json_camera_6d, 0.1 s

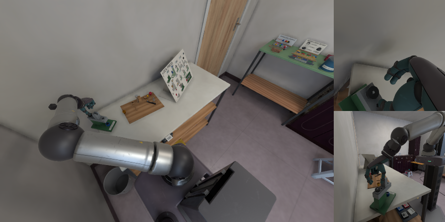R -520 -3 813, 0 60 80, -24 -78 58, 38, tips 15 20 124, 23 73 125, 6 73 125, -10 40 66, -21 39 59. Base. Camera 805, 0 -60 -80
{"arm": {"position": [-0.520, -0.003, 0.813], "rotation": [-0.970, 0.193, -0.145, -0.241, -0.776, 0.582], "gripper": 0.038, "thumb": [0.015, 0.020, 0.124], "index": [0.023, 0.073, 0.125], "middle": [0.006, 0.073, 0.125], "ring": [-0.010, 0.040, 0.066], "little": [-0.021, 0.039, 0.059]}, "base": [0.000, 0.000, 0.000]}

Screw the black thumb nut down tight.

{"arm": {"position": [-0.524, 0.000, 0.810], "rotation": [-0.901, 0.346, -0.262, -0.434, -0.724, 0.536], "gripper": 0.038, "thumb": [0.015, 0.020, 0.124], "index": [0.023, 0.073, 0.125], "middle": [0.006, 0.074, 0.125], "ring": [-0.010, 0.040, 0.066], "little": [-0.021, 0.040, 0.059]}, "base": [0.000, 0.000, 0.000]}
